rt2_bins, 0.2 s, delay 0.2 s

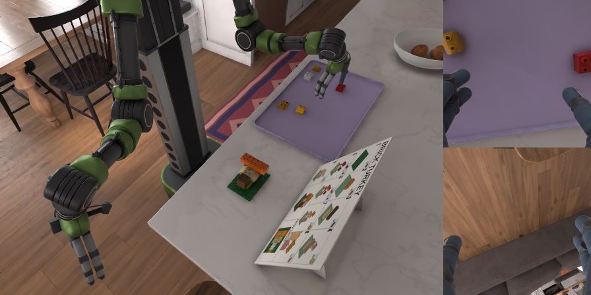R 387 -744 183, 27 -40 -88, 94 -6 32, 126, tips 0 -75 146, 12 74 147, -12 74 147. L 557 264 94, -1 -1 -100, 28 96 -1, 107, tips 0 62 145, 12 -61 147, -12 -61 147. Base. Camera 827 -681 872, -43 45 -78, 78 63 -7

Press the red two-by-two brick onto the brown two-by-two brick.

0 128 128 128 128 128 128 0 128 128 128 128 128 128 128 128 128 130 155 117 128 128 148 39 128 128 128 128 128 128 128 128 128 128 128 128
